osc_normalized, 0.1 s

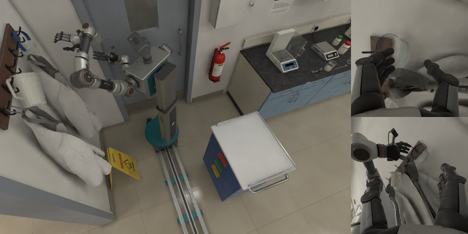R 384 174 1381, 27 72 64, 88 8 -46, 126, tips 0 -76 145, 23 74 147, 0 74 147, -23 74 147. L 466 363 1559, 77 62 -14, -5 -17 -98, 65, tips 0 42 145, 23 -41 147, 0 -41 147, -23 -41 147. Base. Camera -774 834 2361, 30 -44 -85, -83 -56 0

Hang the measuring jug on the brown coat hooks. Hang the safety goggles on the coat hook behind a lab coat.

done
